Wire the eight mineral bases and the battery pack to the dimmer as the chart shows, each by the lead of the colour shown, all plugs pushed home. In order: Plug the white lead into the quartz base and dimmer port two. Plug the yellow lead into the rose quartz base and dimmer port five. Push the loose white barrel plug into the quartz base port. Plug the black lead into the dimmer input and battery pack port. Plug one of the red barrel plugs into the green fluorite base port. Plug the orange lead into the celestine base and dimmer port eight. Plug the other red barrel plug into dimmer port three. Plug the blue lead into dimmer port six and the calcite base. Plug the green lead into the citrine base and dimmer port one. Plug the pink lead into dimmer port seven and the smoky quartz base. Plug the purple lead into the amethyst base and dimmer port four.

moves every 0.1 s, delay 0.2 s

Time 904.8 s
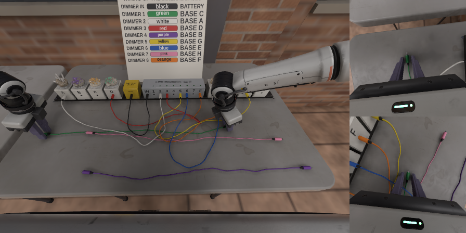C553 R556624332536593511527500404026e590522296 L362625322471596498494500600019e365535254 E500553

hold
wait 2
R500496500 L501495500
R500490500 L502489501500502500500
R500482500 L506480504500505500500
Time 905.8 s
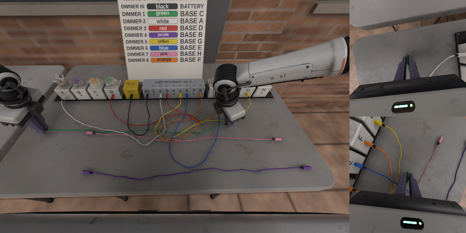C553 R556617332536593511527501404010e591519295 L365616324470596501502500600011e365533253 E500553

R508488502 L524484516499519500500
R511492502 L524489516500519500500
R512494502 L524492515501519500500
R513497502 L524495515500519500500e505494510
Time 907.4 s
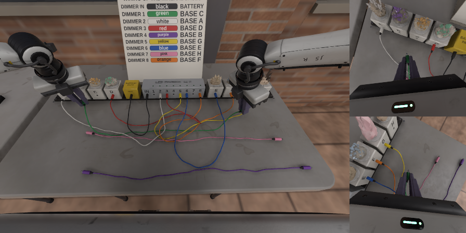C553 R567606340534593515537501407010e599514289 L403605348486595526589501546011e373529268 E500553

R444498512502481503500e471498513 L500504503500507499500
R443499510502481503500e473500511 L500504503500507500500
R443499509502481503500e472504511 L500504503500506500500
R443499508502481503500e472502509 L501505503500507500500
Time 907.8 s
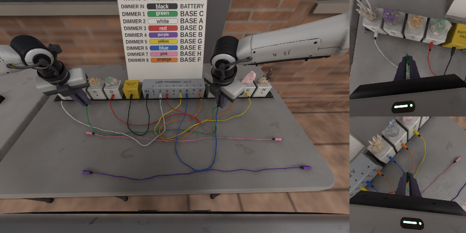C553 R544605347525593525562504421010e587513295 L404607350489596527593500536011e373530268 E500553

R443498507502481503500 L500505503500507500500
R443499506502481502500 L500504503500507500500
R443499506502481502500 L501504504501507500500
R443499505502481503500 L501504504501507500500
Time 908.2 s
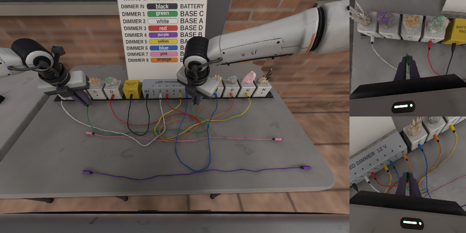C553 R519604351513593533581509442010e574515300 L404609351492596528597501526011e373531268 E500553

R443499504502481503500 L500504503500506500500
R445499505502481503500 L500504503500506500500
R447502507502482503500 L501504503500507500500
R458510511502482503500 L501504503500507500500
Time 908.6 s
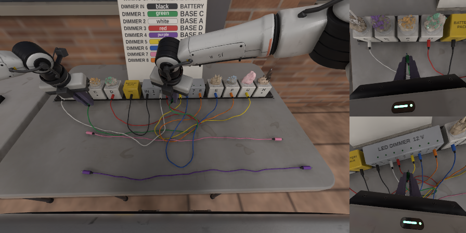C553 R493604353500593537594512469010e560519302 L404610353495595529599500516011e373532268 E500553

R471517514502483503500 L501504503500506500500
R485518515501487502500 L501503502500505500500
R495515512501492501500 L500501501500503500500
R499509506
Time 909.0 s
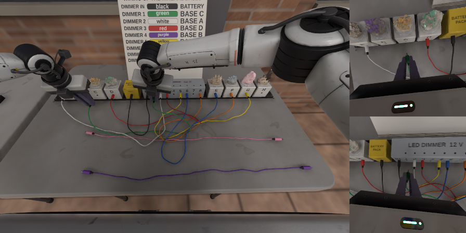C553 R475608357487592537599516495010e550526303 L405612354498595530600501505011e373533269 E500553

hold
L500500500
hold
hold
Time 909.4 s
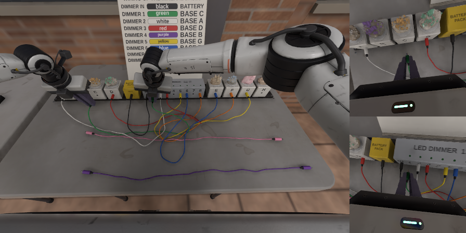C553 R473612360483591537599517503010e549530303 L405613355499595530600501503011e373533269 E500553

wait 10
R500502502 L500502504
R500504504 L500504509
R500506507500499501500 L500505514e507500511
R500506510 L499506518500501499500e509500514
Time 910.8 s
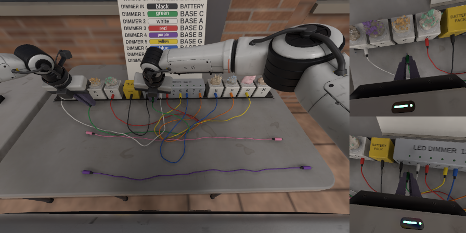C553 R473612361484591537599517502010e549530303 L405613355499595530600501503011e373533269 E500553

R501505511 L499505517
R500503511 L499503515
R499500512 L500500514
R499499512 L500499513
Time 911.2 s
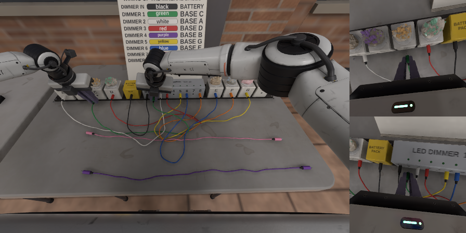C553 R473615364482591537598518503010e547533303 L404616362500596529600500502011e377534275 E500553

R500498513 L500499513
R500498516 L500498515
R500498517 L500498516
R500498515 L500498515
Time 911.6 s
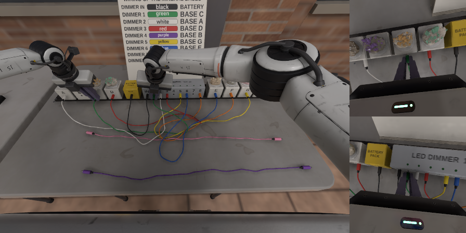C552 R473615369483592535598517503010e544536303 L404616367500596528600500502011e380534279 E500553

hold
R500498512 L499498512
R500499508 L500499508
R500500504 L500500504
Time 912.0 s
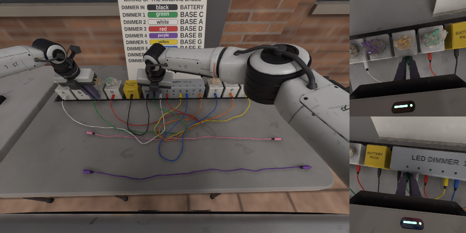C552 R473615370483592534599517503010e542537303 L404616368500597526600500502011e382535282 E500553

R500500501 L500500501
R500501499 L500501499
R500501498
L500500499
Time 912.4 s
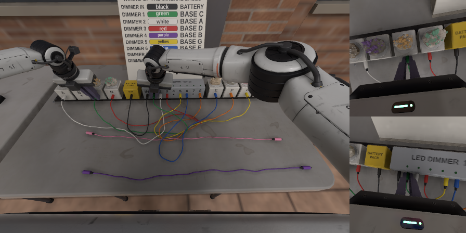C553 R473615369483591536598517503010e544536302 L404616367500596528600500502011e381535279 E500553

hold
hold
R500501498499500500510 L500500499500500500510
R500501498499500500508 L500500498499500500508
hold
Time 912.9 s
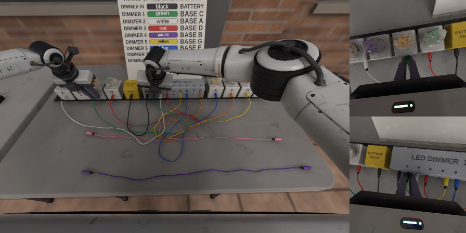C553 R473615369482591538598518503010e545535302 L404616367500595530600500502011e380535278 E500553

hold
L500500499
hold
hold
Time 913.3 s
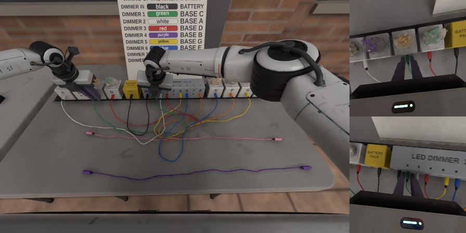C553 R473616369482591537598518503018e545535302 L404616367500596529600500502019e380535278 E500553

hold
R501496498 L500497498
R502492495500501500507 L500493496500499500507
R503483489500503500500 L500487493501497500500
R504475483499507499500 L500483490501494501500
R508469479498512499500e507471499 L499482489500490501500
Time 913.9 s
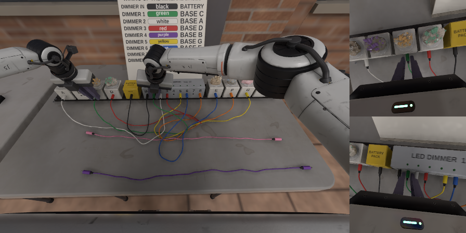C553 R474613367483591537598518502018e546534303 L404614365499596529600500503019e379534277 E500553

R515470478498515499500e509469498 L499483489500486500500
R528480479498517499500 L499483490501484500500
R540490481497519499500 L499483490501484501500
R548497482497520499500 L499485489500484501500
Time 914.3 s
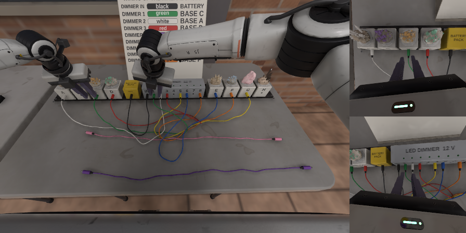C553 R479600358491592538597517483025e550522302 L404606361494595530598500520026e377531274 E500553

R552500483497519499500 L500487488500483501500e500491499
R554502483497519499500 L502491487500483501500e501491500
R555503483496519499500 L505496485501483501500
R554503483496519499500 L507500483501483501500
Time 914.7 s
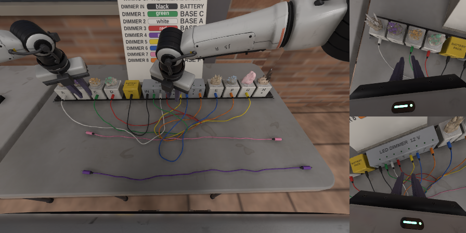C553 R500599350502593536588515456025e564515301 L404600356485595528590501544026e376527273 E500553

R554502483497520499500e532492490 L507501483500483501500
R554502483497520498500e532491488 L508502483500484500500
R554502482496519498500 L509503482500484500500
R553502482497519499500 L509503482500483501500
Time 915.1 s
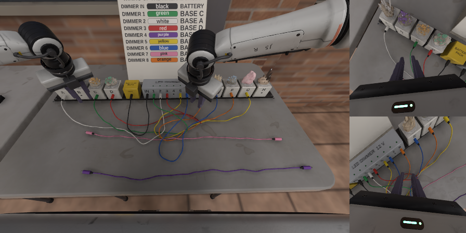C553 R523600342512594530572513431025e579511297 L407599348477594524575501566026e376526273 E500553

R553502482497519499500 L508502482501483501500
R553502482497519499500 L508502482501483501500
R552501482497519498500e531499480 L508502482500483501500
R552501482497519498500e528499479 L509502482500483500500
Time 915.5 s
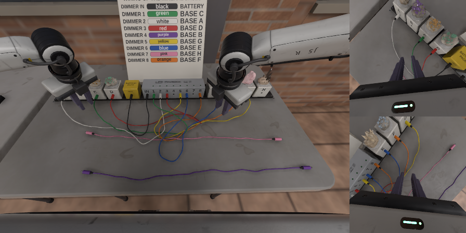C553 R547600335521595521549509413025e595510291 L410600340470594519556501583026e378526275 E500553

R552501482497519499500e529502477 L509502482500483500500
R552501482497519499500e528505476 L509502482500484501500
R551502482497519499500e528511475 L509502482501484501500
R549503482497518499500e527517475 L508504482501484501500
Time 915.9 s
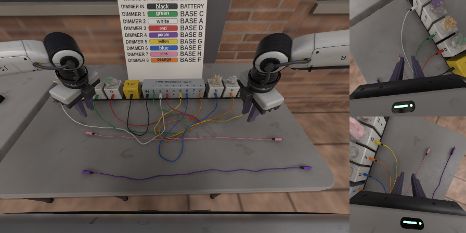C553 R570601327527596511522505403025e609511281 L414601332466593511533500594026e380526277 E500553

R545504484498517498500e522514477 L508505484500485500500
R533509489498512498500e514512485 L506509488500489500500
R520512493499507499500e508512492 L503513493500493500500
R510513496499504499500e504510497 L502514497
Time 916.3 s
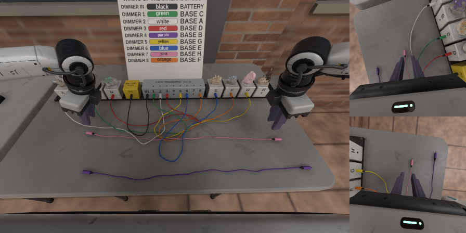C553 R590603319529596500496501400025e621517269 L418603325463593505510499599026e382527280 E500553

R503510499e501509501 L501511499
R500506501 L500506500
L500502500500500500500
hold
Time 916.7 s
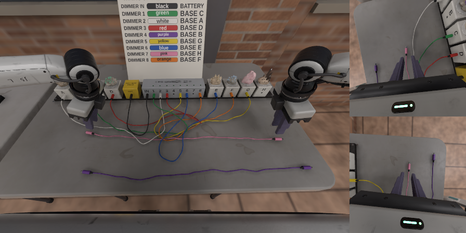C553 R594607318530595497491500400025e623521267 L419608324463593503506499600026e383529281 E500553

hold
R503503499500499500500 L496503500500501500500
R507508498500498500500 L492507499500503500500
R513514497500498501500 L486513498500505500500
R517519496500497501500 L482518498500506500500
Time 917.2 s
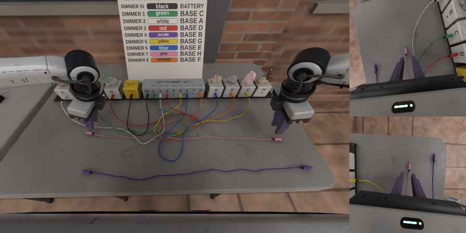C553 R595608318530595497491500400025e623522267 L418609324463593503507499600026e383529281 E500553

R516524497501496500500 L483522499499506500500
R513525498501497500500e506515492 L487524500499506500500
R508522499500498500500 L491521501500505500500e497504496
R504517500 L495516500
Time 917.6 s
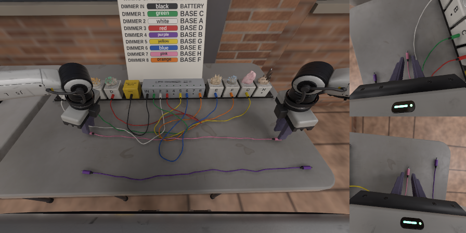C553 R600615317529596498495500400025e626525263 L412615323463593505514500599026e379532276 E500553

R502510500 L498510501501501500500
R501506500 L500506500
L500502500
hold
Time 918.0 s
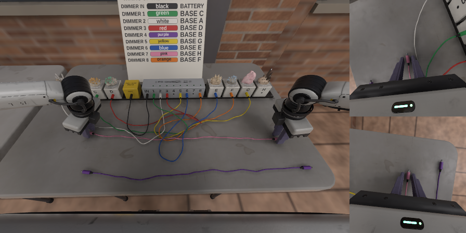C553 R603624316529596499498500400025e627529263 L409624323463593507520500598026e378534276 E500553

hold
R500500500500499500474 L500500500500500500475
hold
hold
hold
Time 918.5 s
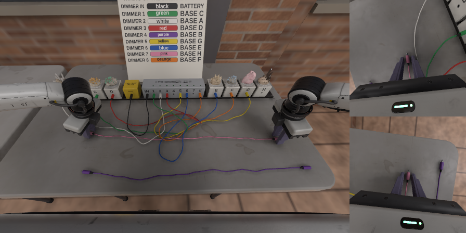C553 R604624316529596500498500400025e627529263 L409624323463593508520500598026e378534275 E500553

hold
hold
hold
hold
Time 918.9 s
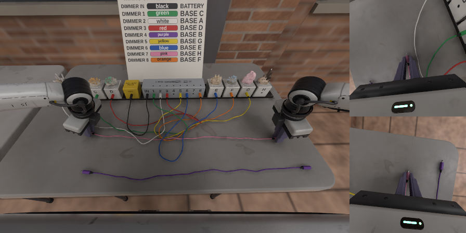C553 R604624316529596500499500400011e627529263 L409624323463593508520500598011e378534275 E500553

R500496500 L500495501
R500491501500499500500 L502488502500501500500
R500484502500495500500 L506476504500505499500
R500479504500490500500 L511467508500508499500
R500476506500486500500 L519466515501511499500
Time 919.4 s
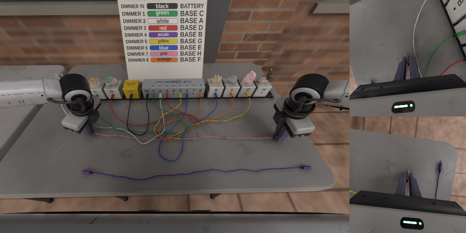C553 R604622316529596500500500400011e627529262 L409620324464593508521500598011e378534275 E500553

R500477508500483500500 L527471521501514499500
R501479510500482500500 L537481525501516499500e519488520
R501481511500481500500 L544490526501516498500
R500486515500481500500 L550496523502516498500
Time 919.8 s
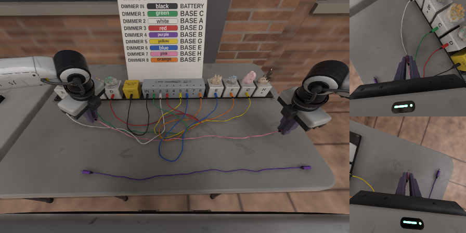C553 R604611319528596507523501403011e629527258 L419607331468593516539498592011e380529277 E500553

R500491519500481500500 L553498519502516498500
R500495522500481500500 L554499517502516498500
R500497524501481500500 L555500516502516497500
R501498524501481500500e497496507 L555499514502516498500e533499518
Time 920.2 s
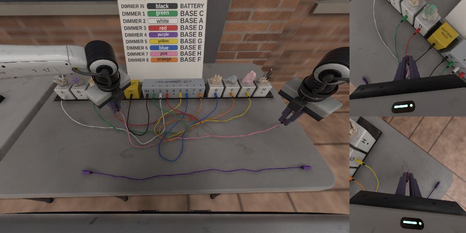C553 R604606327525596515550500414011e629526256 L441605341475594525561495579011e392526288 E500553

R501498525500481500500 L556499513502516498500e533499517
R502498525500481500500 L556499512502516498500e534500515
R503499524501481500500 L556499512501516497500e534502513
R504498524501481500500 L556498511501516497500e534503511
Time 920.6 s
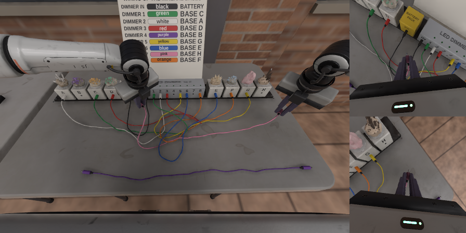C553 R604605338520596521573500432011e628524259 L466605347484593532578492562011e406527297 E500553

R504498523501481500500 L556499510502516498500e534504509
R504499523501481499500 L556500510502516498500e535503507
R504500522500481500500 L557499510502516497500
R503504520500481500500 L556499510502516497500
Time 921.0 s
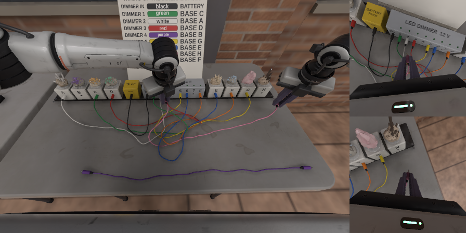C553 R606604348513596526590500455011e627524262 L491604351495593536590489541011e422528302 E500553

R501509518501481500500 L553501510502516498500
R500514516501481500500 L543509513502515498500
R499516513500482500500 L531516517502514498500
R498514510500486499500 L517519517502512498500
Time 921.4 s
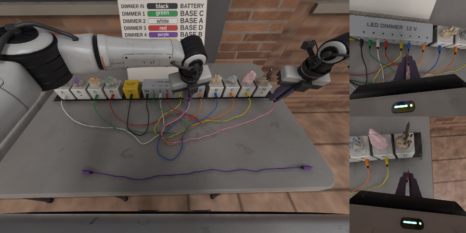C553 R607607357505596529599500483011e624526266 L515605356507593537597486518011e439530304 E500553

R499509507501491499500 L506517514502508498500
R499504503501495500500 L500510508501504499500
R500501501
hold
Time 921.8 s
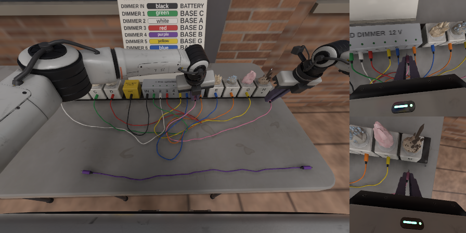C553 R606612360500595530600500502011e623529269 L522612362514592538599483503011e446537303 E500553

hold
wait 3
R500501503 L501501502
R499503508 L502503504
R498506514499500500500 L503506506500500499500
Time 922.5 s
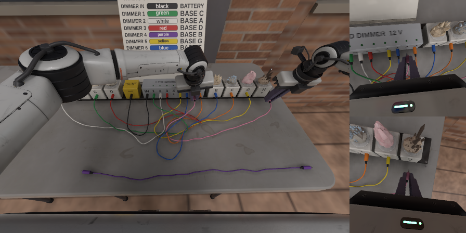C553 R606612361499595530600500502011e623529270 L521612362514592538599483503011e446537303 E500553

R498507518 L503506508
R498505517 L502505510
R499502515 L501503511
R500501513 L500500512
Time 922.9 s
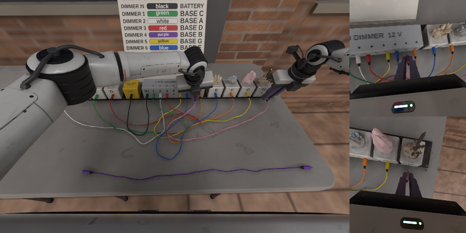C553 R606614365499596529600500502011e618530275 L522614365515591538598483503011e448539303 E500553

R500500513 L500499513
R497499516 L500498518
R497498518 L499497523
R497498519 L499497525
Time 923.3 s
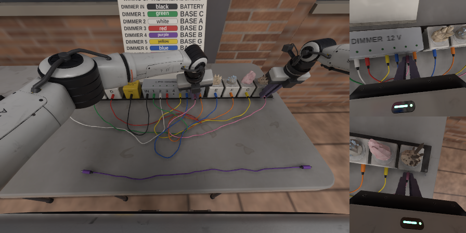C552 R606615371500596528600500502011e614532281 L523615368515592535599483503011e452541303 E500553

R497498517 L499497526
hold
R497498516505499501500 L499497524
R497499513 L499498520
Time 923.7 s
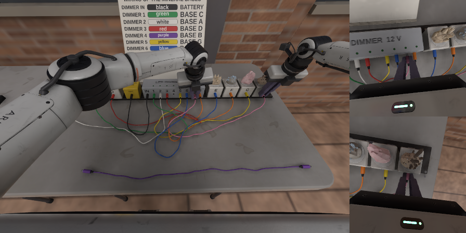C552 R606615373500597525600499502011e611533285 L523615370514594531599484503011e455541303 E500553

R497500508 L499499515
R497500505 L499500512
R497501503e504495496 L499501510
hold
